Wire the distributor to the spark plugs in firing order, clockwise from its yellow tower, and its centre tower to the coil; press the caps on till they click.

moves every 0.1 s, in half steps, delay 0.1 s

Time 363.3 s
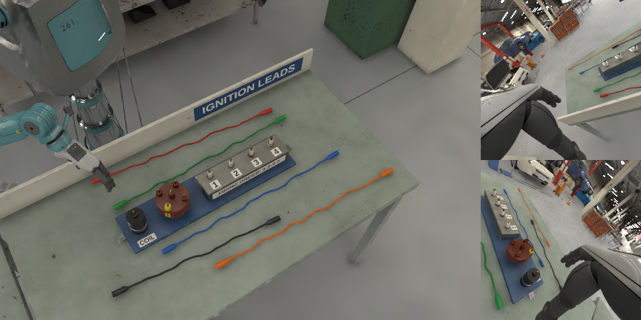C557 R402771414500600500584500446096t515488623i521606624m504606625e315751435 L510753585500600500416500554096t515512623i521394624m504394625e439740634

hold
B502499495
B507497484
B514494468
B520490453
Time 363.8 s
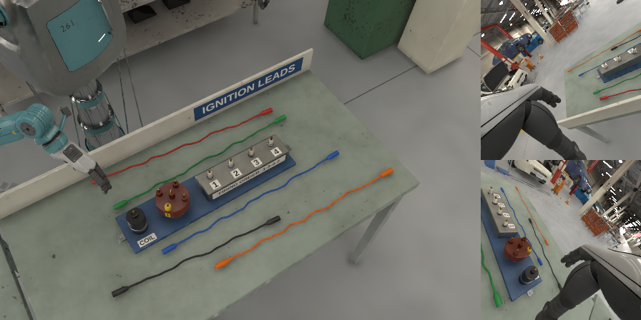C557 R400771412500600500583500444096t515488623i521606624m504606625e313751435 L512753582500600500417500556096t515512623i521394624m504394625e441740631

B525487441
B528486434
B529486431
B528486432
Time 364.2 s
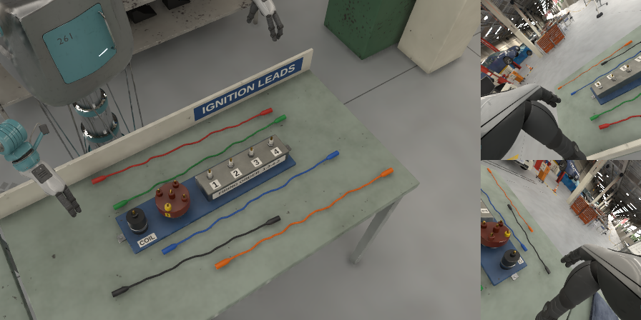C557 R380771394500600500571500429096t515488623i521606624m504606625e302751434 L523753539500600500430500571096t515512623i521394624m504394625e461740606

B526486438
B522489447
B517492460
B511495475
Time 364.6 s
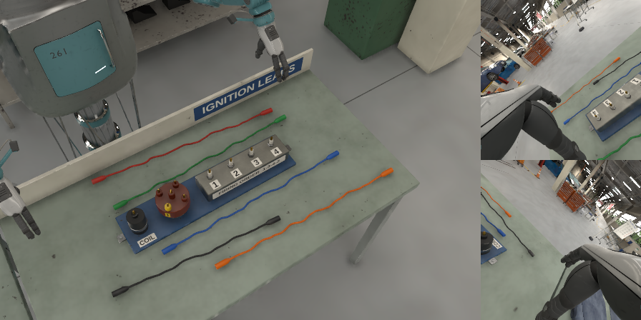C557 R360772382500600500557500418096t515488623i521606624m504606625e289751436 L526753498500600500443499582096t515512623i521394624m504394625e477740574

hold
hold
hold
hold
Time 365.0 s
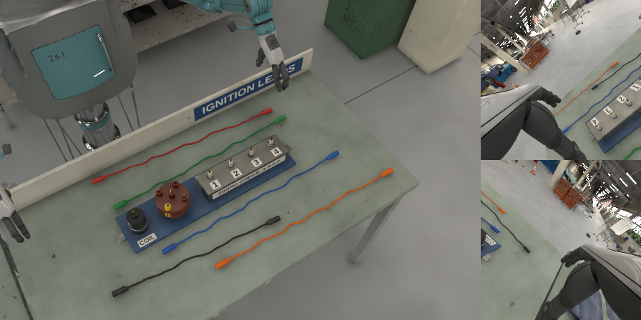C557 R356771381500600500555500416096t515488623i521606624m504606625e286751436 L526753492500600500446500584096t515512623i521394624m504394625e480740566

hold
hold
hold
R502500499 L500500500
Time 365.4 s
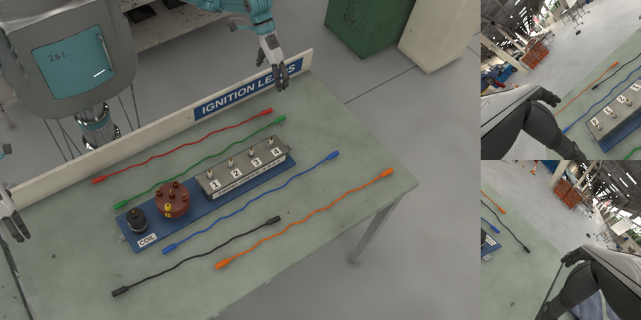C557 R356771381500600500555500416096t515488623i521606624m504606625e286751436 L526753492500600500446500584096t515512623i521394624m504394625e480740566

R511500495t500506501i500494501m500494500 L499504489501498502500t500494501i500506501m500506500
R523500489499502503500t500511501i500489501m500488500 L501506473502496504500t500489501i500511501m500512500
R542500480495502504500t500511501i500488501m500488500 L501512451503492507500t500489501i500512501m500512500
R559500470494504505500t500512500i500488500m500488500 L501518433504488509500t500488500i500512500m500512500
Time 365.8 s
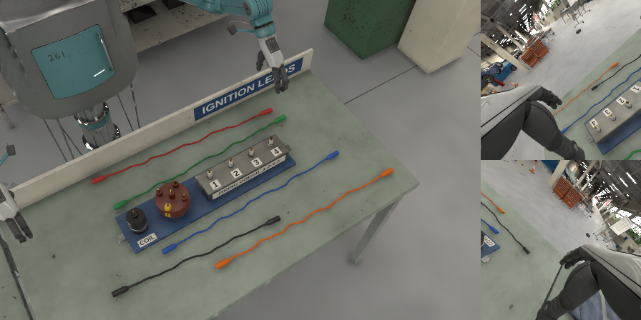C557 R360771379499600499554500416086t515496624i521597626m504598625e288752434 L526754489498600501444498583086t515504624i521403626m504402625e481740564

R575500462493504508500t500512500i500489500m500488500 L499524414505486511500t500488500i500511500m500512500
R588500456491506509500t500512500i500489500m500488500 L499526401506484513500t500488500i500511500m500512500
R591500454490506507500t500512500i500489500m500488500 L499526396507482514500t500488500i500511500m500512500
R591500454490506507500t500511500i500489500m500488500 L499526396509482514500t500489500i500511500m500512500
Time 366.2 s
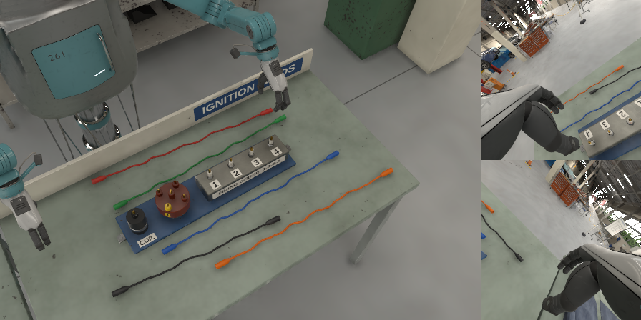C557 R376771371493600494551498414058t515510624i521583626m504583625e305753426 L525759470488599505436489576058t515490624i521417626m504417625e486739548

R591498454490504507500t500510500i500488500m500488500 L497528395506484513500t500490500i500512500m500512500
R591498454490504507500t500509500i500492500m500489500 L497528395506484513500t500491500i500508500m500511500
R589502455490506507500t500509500i500494500m500495500 L499528396506482513500t500492500i500506500m500505500
R586504457492506506500t500503500i500496500m500497500 L500528398506482513500t500497500i500504500m500503500
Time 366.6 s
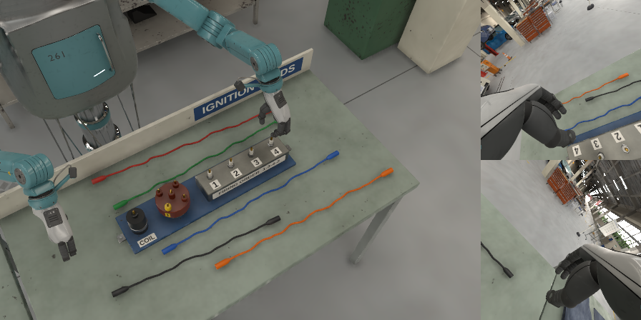C557 R394771361487598488548496412032t515522625i521570626m504569625e326749421 L524765448477597509429477567032t515478625i521430626m504431625e485737523

R573508463492504506500t500503500 L500526407505484511500t500496500
R559512470494502505500t500506499i500494499m500496499 L500522420504488509500t500494498i500506498m500504499
R538514482496502502500t500502500i500499500m500499500 L499516443503492507500t500498500i500501500m500501500
R522514490498502501500i500501500 L499510465502494504500i500499500
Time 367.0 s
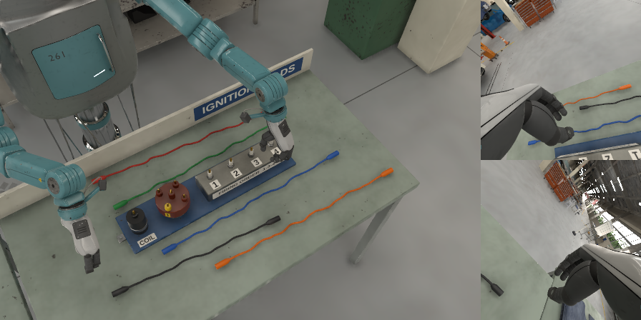C557 R409773353481597484545494411022t515528624i521565625m504566625e343743419 L524770430468594511425468558022t515472624i521436625m504434625e480725501

L499506485
Lm500499500
L500502500
hold
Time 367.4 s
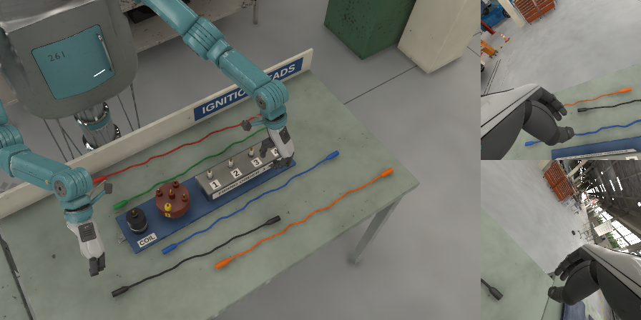C557 R410774352481597483545493411024t515527624i521567626m504566625e347741419 L524770427467594510424467556025t515473625i521433625m504433625e478719494

R500502500
R500506500 L500506500
R500516500e502520504 L500516500e498516496
R500528500e504536505 L500528500501500502500e498534496
R500538500e506550504 L500538500e502548499
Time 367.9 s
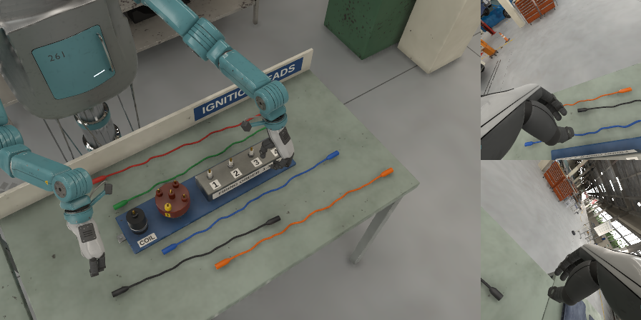C557 R410775352481597483545493411024t515527624i521567626m504566625e347742419 L524772427467594510424467556025t515473625i521433625m504433625e478720494

R501544497e504554505 L502544499e503554501
R500554500e505556506 L500554500e503560501
R500556500e503556505 L500556500e500558500
R500552500e504554505 L500552500e502556499
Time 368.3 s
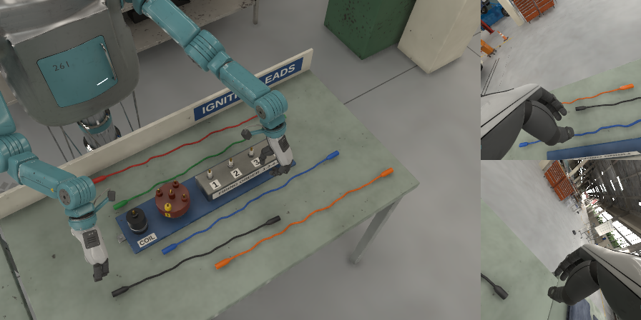C557 R410784352481597484545493411024t515527624i521567626m504566625e348754420 L524780427467594511424467556025t515473625i521433625m504433625e478731494

R500542500e503550501 L500544500e503554501
R500540500e502548499 L500540500e503554501
R500540500e502548499 L500538500e504552500
R500544500e503550501 L500542500e504554500
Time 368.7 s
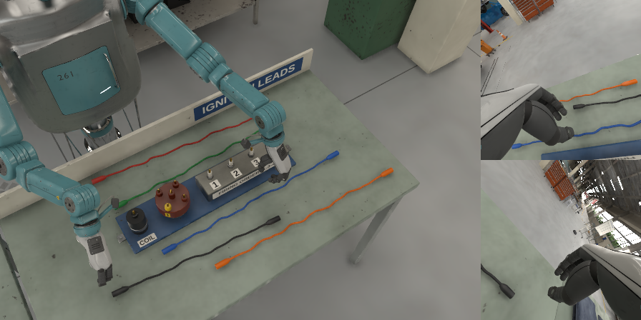C557 R410795352481597483545493411024t515527624i521567626m504566625e348764421 L524792427467594511424467556025t515473625i521433625m504433625e478743494

R500542500e502550499 L500542500e504554500
R500542500e502550499 L500544500e504554500
R500540500e504548498 L500540500e504554500
R500542500e504550498 L500540500e504554500
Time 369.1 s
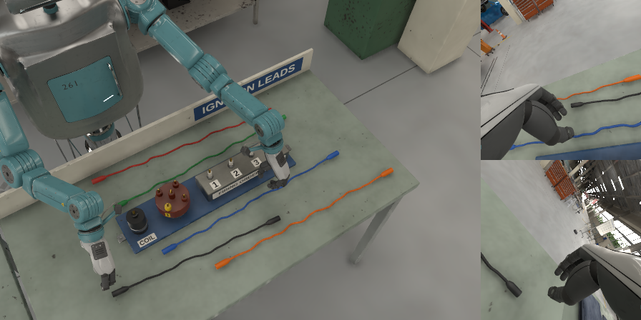C557 R410804352481597483545493411024t515527624i521567626m504566625e349775421 L524801427467594511424467556025t515473625i521433625m504433625e479755494

R500542500e504550498 L500542500e504554498
R500540500e504550498 L500540500e504554498
R500540500e504550500 L499542498e504554500
R500540500e504550498 L500540500e504554500
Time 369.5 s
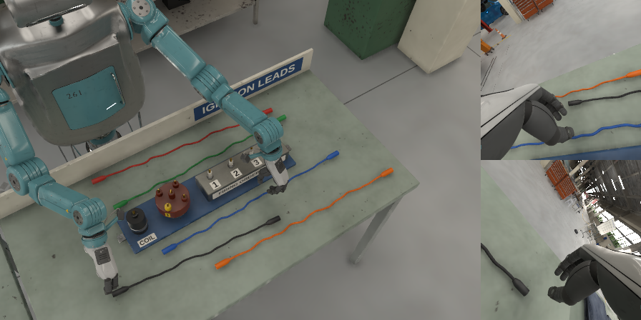C557 R411813352481597483545493411024t515527624i521567626m504566625e349786421 L524809427467594511424467556025t515473625i521433625m504433625e480766494

R500540500e504550498 L500540500e504554500
R500540500e504550500 L500540500e504554500
R501540502e504552500 L500540500e504554500
R500538500e506552499 L501536502e504554498
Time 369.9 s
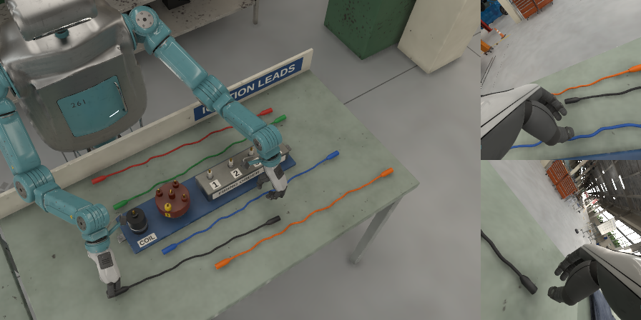C557 R410822352481597483545493411024t515527624i521567626m504566625e350796421 L524818427467594511424467556025t515473625i521433625m504433625e481778494

R500530500e508550498 L501530502e505554497
R500518500e508540498 L500520500e505542497
Re505522502 Le502522499
hold
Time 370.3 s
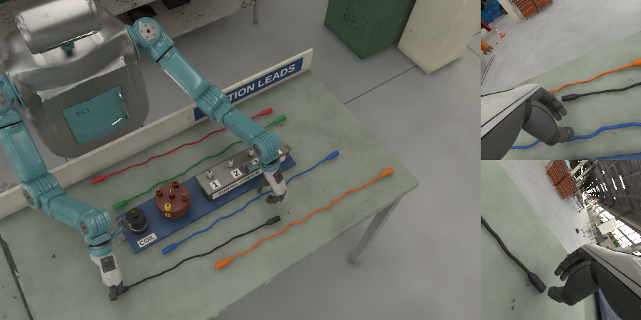C557 R410828352481597483545493411024t515527624i521567626m504566625e352807420 L524825427467594511424467556025t515473625i521433625m504433625e482789494

hold
R500504500 L498504501500500500500
hold
L500502500
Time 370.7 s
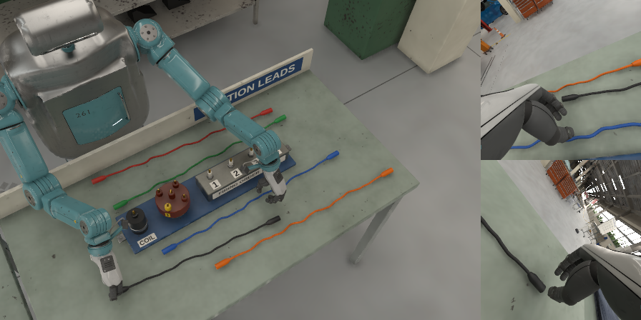C557 R410828352481597483545493411024t515527624i521567626m504566625e352807421 L524824427467594510424467556025t515473625i521433625m504433625e482789494

R501502502 L501500497499502498500
R503506501e494498496 L504502494499506494500
R505512502e491498495 L506506488499510489500
R508518503e493498494 L507508483497516484500
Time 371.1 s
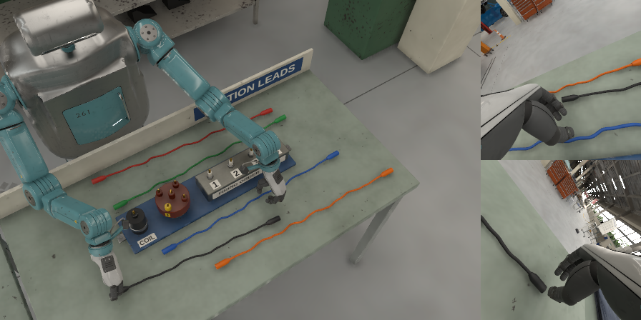C557 R411828353481597483545493411024t515527624i521567626m504566625e352807420 L524824427469594511424469557025t515473625i521433625m504433625e482790494

R509524505e493498494 L510510480496522478500
R512526506e491496491 L511512477496524473500
R512526506e492496493 L512512474496526473500
R512526506500502500500e496498495 L512512474496526473500
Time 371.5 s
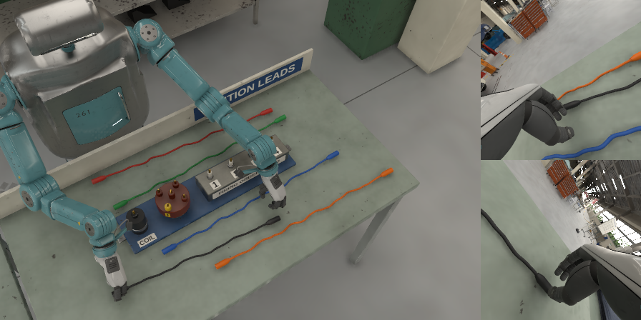C557 R413833353481597483545493411024t515527624i521567626m504566625e350806419 L527826423485598512430481568025t515473625i521433625m504433625e481791494

R509524505e496498497 L512512474495526471500
R508522503t500501500i500498500m500499500e496498497 L512514474495528471500
R505518502t500505500i500494500m500495500e497500499 L510516475496526473500
R503516501e498502501 L507522477495522476500t500498500i500501500m500501500
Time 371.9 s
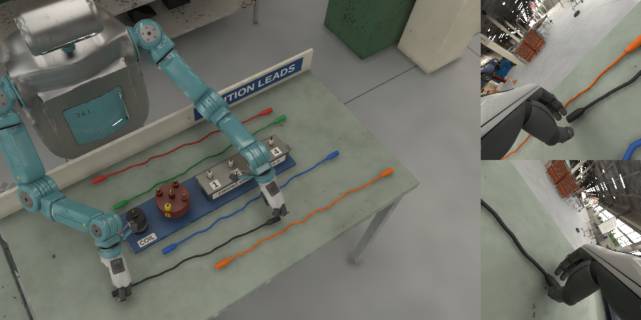C557 R415838354481597483544493410024t515527624i521566626m504566625e350806418 L530829417508599510442497582025t515473625i521433625m504433625e480793495

R501514502t500505500i500494500m500495500 L501530479495518480500t500494500i500505500m500505500
R500510500t500505500i500494500m500495500 L497536484498514486500
R500510500t500501500i500498500m500499500 L495540489498508492500t500495500i500505500m500505500
R500512500500500500500t502509497i500493497m500498498 L494538492t500495500i500505500m500505500
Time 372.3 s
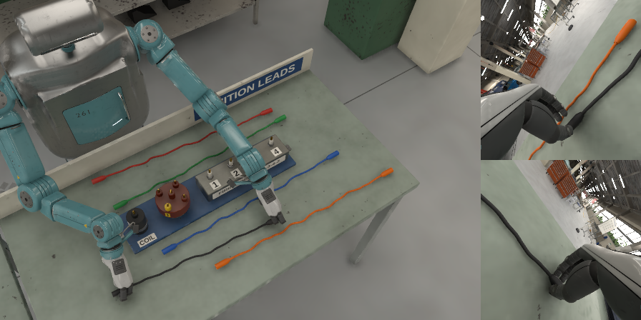C557 R415840354481597483544493410014t514531625i521561626m504561626e350806418 L531835412523597505454506589017t515469625i521437625m504437625e478796496

Rt503518494i499489495m500496497 L495528494t500495500i500505500m500505500
Rt504523492i499487495m500494497 L496518497t500498499i500501499m500500499
Rt504521492 L497518499t502489497i500505498m500501499
Lt504481493i499510496m500504498
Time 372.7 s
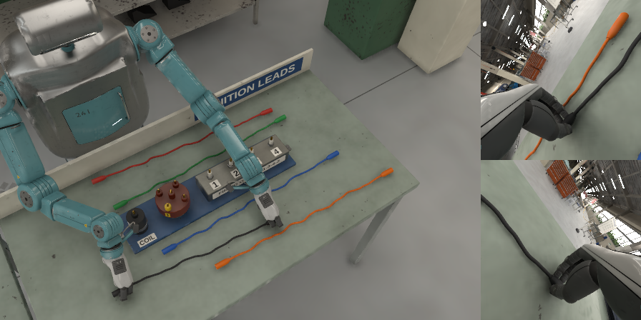C557 R415840355482597483544493410012t514533624i521559625m504560624e350806418 L531839411525597504455508589011t514467625i521440626m504441625e477797496

Lt504479492i499512496m500505498
Ri499487495 Lm500505498
Lt505480493
hold
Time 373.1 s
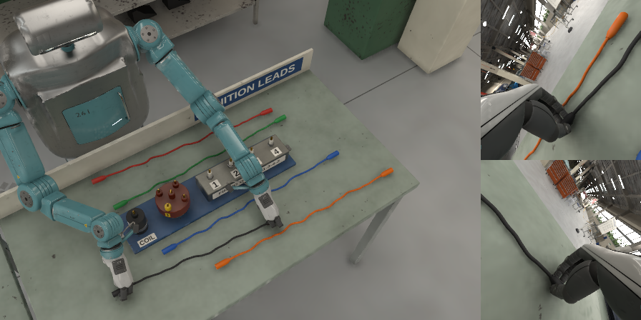C557 R415840355482597483544492411011t514533624i521559625m504560624e350806418 L531839411525597504455508589010t513465624i520440625m504441625e477797496

hold
R499506498 L499510498
R499498498 L499504498
R499484498 L500488500
R500466500t505519493 L500468500
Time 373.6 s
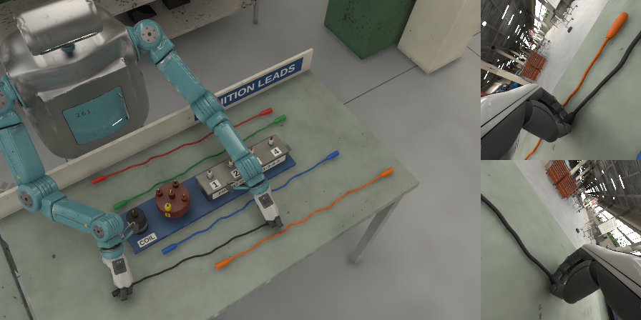C557 R415840355481597483544493411011t514533624i520559625m504560624e350806418 L531839411525597504455508589010t513465624i520440625m504441625e477797496

R501442502t504514496i500491497m500497499e495480480 L498442501t505481493i500513495
R499428503499498498500t503514496e493470470 L497424504499498498500
R498414501e497468470 L500412504
R497406504500498500500e508468474 L498406505500498500500
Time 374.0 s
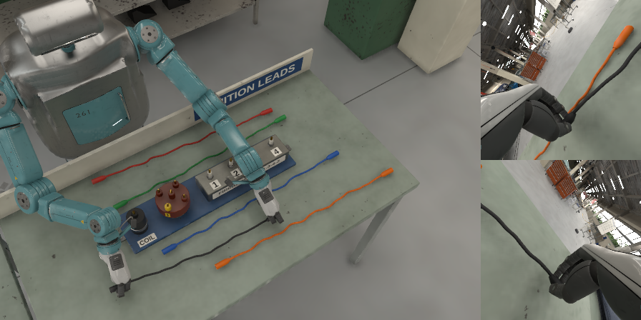C557 R415829355482597482544492411012t516533624i521560625m504559624e349803414 L530829411525597504455508589009t515465624i521440625m504441625e479795496

R497400504501498502500e514464473 L496402506501498502500
R497398504501496502500 L496398506501496502500
R494402507501496502500 L490404511501496502500
R493410512502496499500 L481412520500494500500
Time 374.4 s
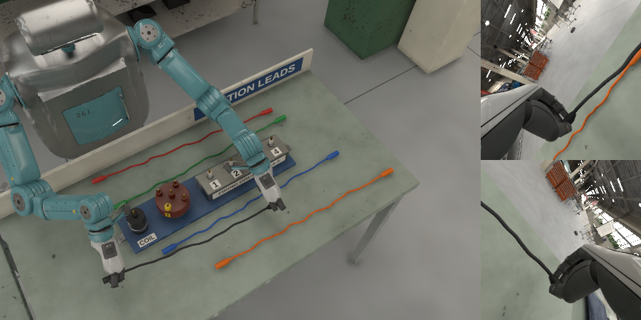C557 R415809356482597482546492412012t516533624i521560625m504559624e351795409 L530808413525597505453508588009t515465624i521440625m504441625e482789494

R487424519503494501500 L469424532502494499500
R483434524501492502500 L457434545503492501500
R479448526501490502500t501515496m501498500 L453448549503492501500
R479460526503492501500 L453462549503492501500
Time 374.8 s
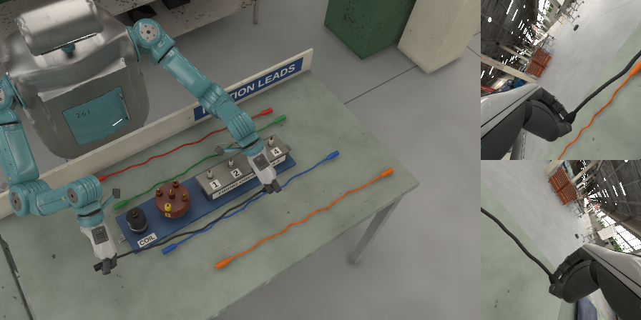C557 R412792359482597482550493414012t516532624i521560625m504559624e352789406 L523791419525597506450507586009t515465624i521440625m504441625e485787495

R483474521503494501500 L462476540501492502500
R489482514500496500500 L474484528501494502500
R494492507 L485492514
L494498505
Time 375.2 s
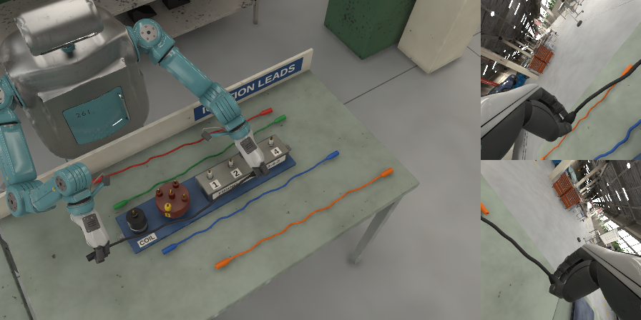C557 R409785364483597482555494416012t515533625i521560625m505560625e351788404 L515785428524597508445507583009t515465624i521440625m504441625e485788497

R500500500503500501500
L500502500501500502500
R501500502500500500500
B495500500
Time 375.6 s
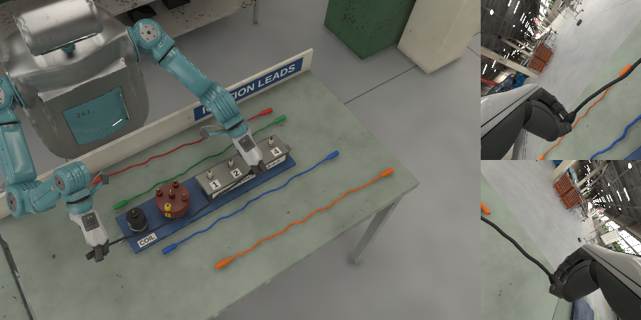C557 R408785364483597483555495417012t515533625i521560625m505560625e351787404 L515785429523597508445506583009t515465624i521440625m504441625e485788497

B483500500
B467500500
B454501500
B446501501
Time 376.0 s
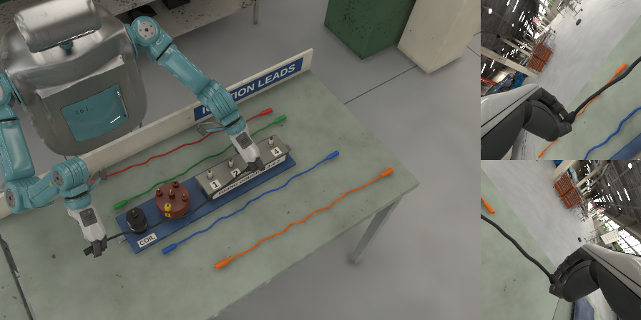C557 R405785369483597482555495416012t515533625i521560625m505560625e347788410 L511785434523597509445505583009t515465624i521440625m504441625e481788503

B442501501
B443500500
B449500500
B459500500
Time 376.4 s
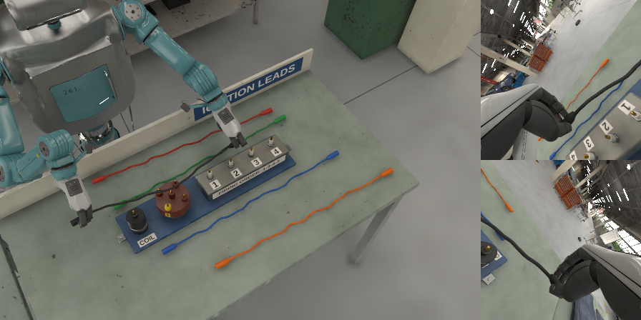C557 R392785391483597482555494417012t515533625i521560625m505560625e335788431 L498785456523597508445506583009t515465624i521440625m504441625e468788524

B472501500
B487501500
hold
hold
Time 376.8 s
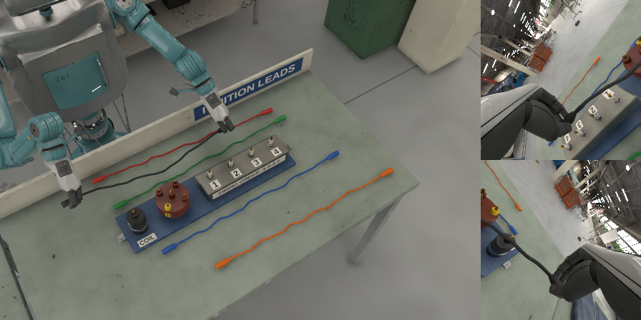C557 R384784403483597482555494417012t515533625i521560625m505560625e327788442 L490784467523597508445506583009t515465624i521440625m504441625e461788535

L501500497
R498498501
hold
hold
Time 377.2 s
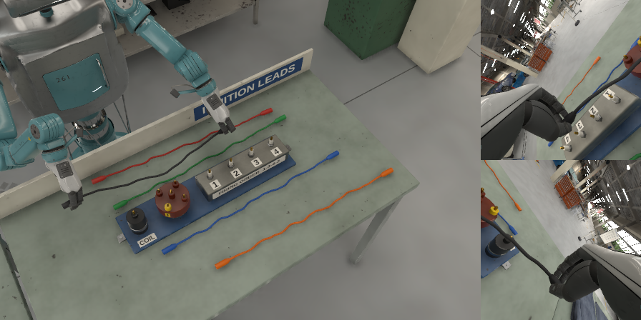C557 R385785402483597482555494417012t515533625i521560625m505560625e328788442 L491785466523597508445506583009t515465624i521440625m504441625e461788535

hold
Lt503482493i499514494
hold
R498504501500498500500 L494506507500498500500
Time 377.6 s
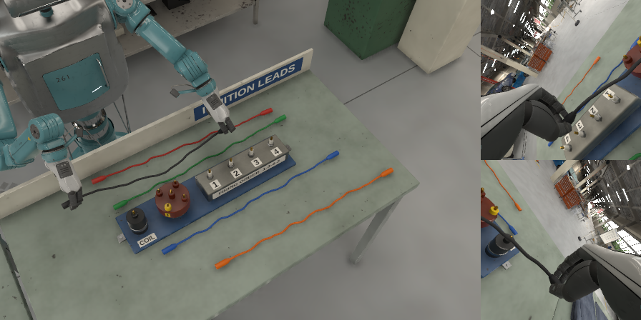C557 R385785402483597482555494417012t515533625i521560625m505560625e328788442 L491785466523597508445506583009t515465624i521440625m504441625e461788535

R497512499 L488512517
R493524499500494500500 L479524530502494499500
R490536498503492501500 L469536541503492501500
R488552497503490501500 L461552552503490501500
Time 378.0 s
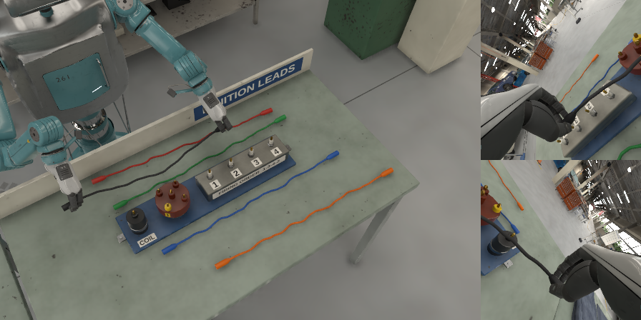C557 R384788402483597482557495418012t515533625i521560625m505560625e326790442 L488788471523597510442506581009t515465624i521440625m504441625e461791537

R485562496503488501500 L459562557503488501500
R486576498502490499500 L463576548503490501500
R491586500500492500500 L472586535503492501500
R495596503t501515495 L483596524
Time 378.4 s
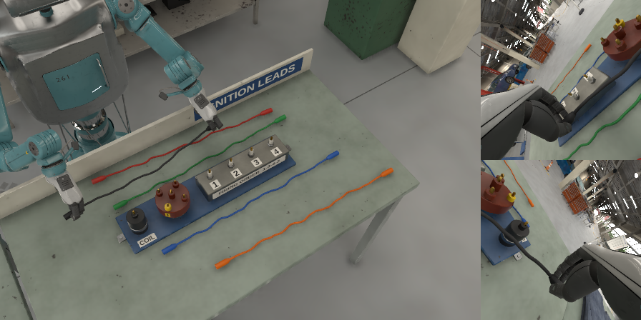C557 R381803401484597482563496423012t515533625i521560625m505560625e319797445 L480803482522597513437504577009t515465624i521440625m504441625e457802548

R495602504500498500500 L491602513501498502500
R495602504 L494602507
R497598504 L494598505
R497584504 L496584506
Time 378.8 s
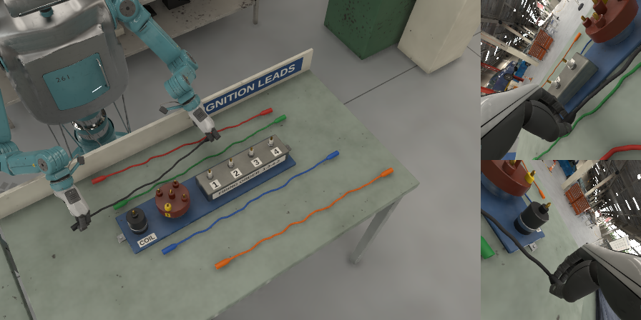C557 R380824402484597482564496424012t515533624i521560625m505560625e311807452 L478824484521597514435503576009t515465624i521440625m504441625e451811559

R497570504500498500500 L497570504
R499552503 L498552501
R501536502 L498536501
R502522499 L500522500
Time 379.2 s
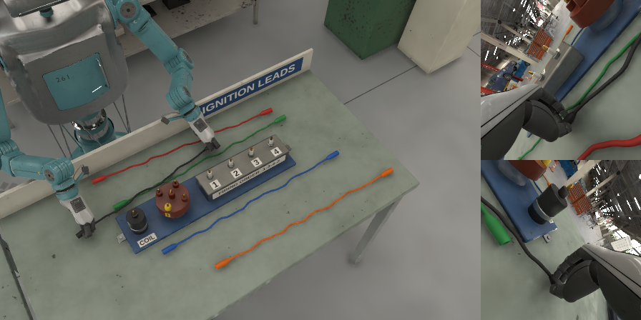C557 R380837402484597482565496424012t514533624i521560625m505560625e308811457 L477837485521597514435503576009t515465624i521440625m504441625e446815565

R500514500 L500514500
R500508500
Ri500489496m500496499
Rt502515495i500489496m500495498
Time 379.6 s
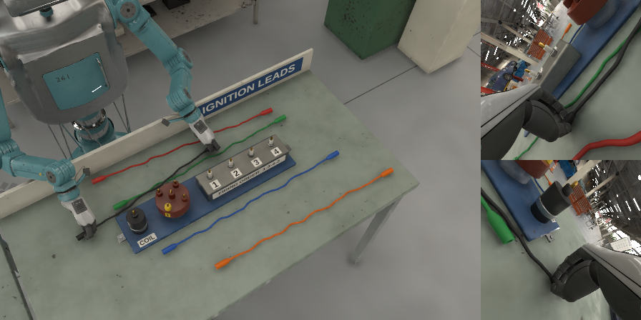C557 R380839402485597481565496424008t514536623i521559625m505560625e308812458 L477839485521597513435504576009t515465624i521440625m504441625e445816566

Rt502515494i499489496m500494497
Rt501511497i499492498m500495498 L500506500
Rt500504499i499496499m500497499
Rt499499501i500499500m500498500
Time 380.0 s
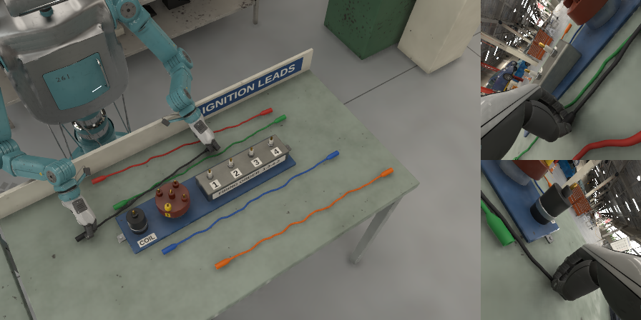C557 R381839402485597481565495424001t517541622i521555624m504559625e308812458 L477839485521597513435504576009t515465624i521440625m504441625e445816566

R493510499m500497500 Li499513495
Rt499498500i501500500m500498499 Lt502491497i499506498m500502499
Rt499494501i500504501m500501500 Lt500501500i501500500m500499500
Rt499490502i500508501m500505500 Li500499500
